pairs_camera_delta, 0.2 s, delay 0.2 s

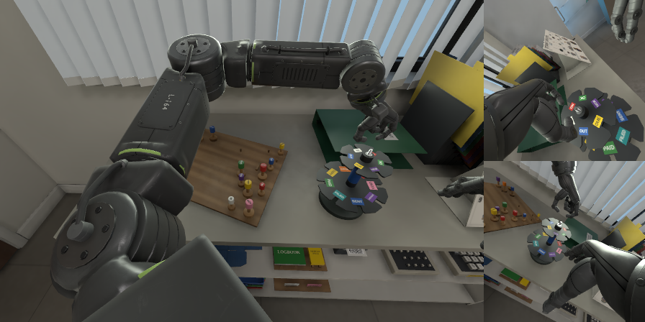R 379 93 340, -18 69 70, 8 -70 71, 81, tips 13 -10 103, 18 89 104, 3 90 105, -11 90 102, -24 88 86. L 311 -49 489, 1 71 71, -98 15 -14, 15, tips 14 -20 90, 15 -58 91, 6 -36 59, -8 -34 52, -18 -33 48. Base. Head 49 45. Camera 554, 0 -71 -70

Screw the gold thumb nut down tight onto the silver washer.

R: position x=+0 y=+0 z=+0 rotation rx=-0.1 ry=+0.0 rz=+0.0 thumb thumb_x=+0 thumb_y=+0 thumb_z=+0 | L: position x=-7 y=-6 z=+1 rotation rx=-0.1 ry=+0.0 rz=+0.1 grip=+1 thumb thumb_x=+0 thumb_y=+0 thumb_z=+0 index index_x=+0 index_y=+0 index_z=+1 middle middle_x=+0 middle_y=+0 middle_z=+3 ring ring_x=+0 ring_y=+0 ring_z=+2 little little_x=+1 little_y=+0 little_z=+2 | base forward=+0 left=+0 turn_left=+0.0 | head pan=-0.1 tilt=+0.0
